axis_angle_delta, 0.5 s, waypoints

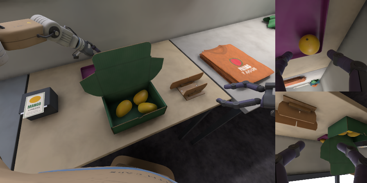R 421 -233 175, 37 69 -62, -88 47 0, 63, tips 0 -40 146, 0 40 147. L 638 356 85, 55 -33 -76, 72 64 24, 69, tips 0 20 146, 0 -66 147. Base. Head 13 52. Camera 99 16 526, 59 14 -80, 22 -97 0

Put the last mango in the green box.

right position: 0.0 0.0 0.0; gripper: 6.4; thumb: 0.0 0.0 0.0; index: 0.0 0.1 0.0
left position: 2.7 -2.8 -4.5; rotation: -0.01 0.07 -1.00 3.1; gripper: 6.9; thumb: 0.0 0.0 0.0; index: 0.0 0.0 0.0
base: 0.0 0.0 0.0
